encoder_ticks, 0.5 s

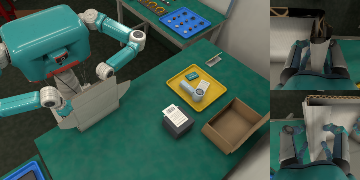R joints 90 49 -70 100 99 -78 22, 474 -92 64, -1 25 -97, 67 72 18, 61, tips 0 -38 122, 35 0 122, 0 36 122, -38 0 122. L joints 81 45 -65 104 84 -93 34, 457 131 14, 1 0 -100, -76 65 -1, 21, tips 0 16 122, 13 0 121, 0 -18 120, -15 0 121. Torso joints 265. Base. Camera 1050 -123 941, -47 35 -81, 59 81 0
3075,2604,1252,3191,3171,1165,2299,61,0,-38,122,35,0,122,0,36,122,-38,0,122,2972,2557,1306,3237,3005,989,2439,21,0,16,122,13,0,121,0,-18,120,-15,0,121,265,0,0,2048

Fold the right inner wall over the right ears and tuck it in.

3127,2531,1184,3150,3126,1070,2339,41,0,-29,121,23,0,120,0,24,120,-25,0,120,2962,2552,1297,3233,2998,998,2437,19,0,14,122,13,0,120,0,-18,120,-13,0,120,264,0,0,2048
